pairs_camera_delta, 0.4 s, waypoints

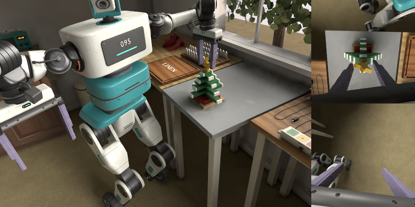R -289 121 601, 11 82 55, -69 46 -55, 128. L 237 -185 1042, 11 82 56, -58 -40 71, 65. Base. Camera 653, -11 -82 -55

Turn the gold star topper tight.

L: position x=+0 y=+0 z=+0 rotation rx=-3.9 ry=-25.5 rz=-17.4 | base forward=+0 left=+0 turn_left=+0.0
